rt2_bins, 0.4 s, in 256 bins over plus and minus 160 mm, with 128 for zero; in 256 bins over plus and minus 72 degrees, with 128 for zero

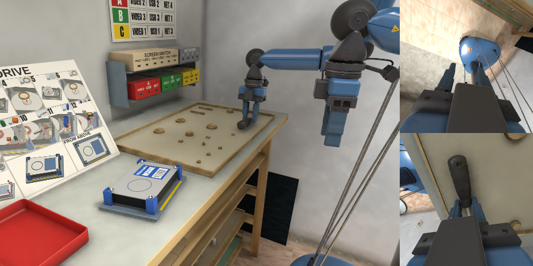R 460 -203 30, 1 6 -100, 98 -18 0, 27. L 223 223 151, 0 0 -100, 6 -100 0, 50. Base. Camera 300 830 360, 31 -88 -36, -94 -34 2

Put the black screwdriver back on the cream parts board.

0 128 128 125 127 128 128 255 128 128 128 128 128 128 119 128 128 128
